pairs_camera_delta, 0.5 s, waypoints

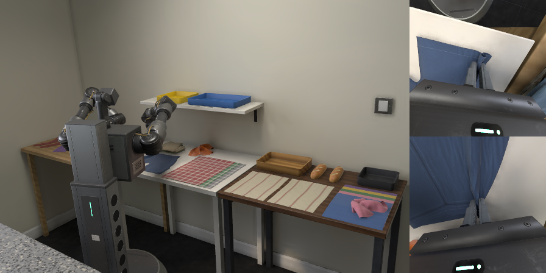R -345 115 2580, 5 96 29, -82 -12 56, 8. L -533 167 2445, 5 96 29, -82 -12 56, 8. Base. Camera 1645, -6 -96 -29

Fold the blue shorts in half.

R: position x=+3 y=-4 z=-2 rotation rx=+1.1 ry=-0.2 rz=+0.3 grip=-2 | L: position x=+2 y=-10 z=-5 rotation rx=-0.2 ry=+0.0 rz=+0.1 grip=-4 | base forward=+0 left=+0 turn_left=+0.0
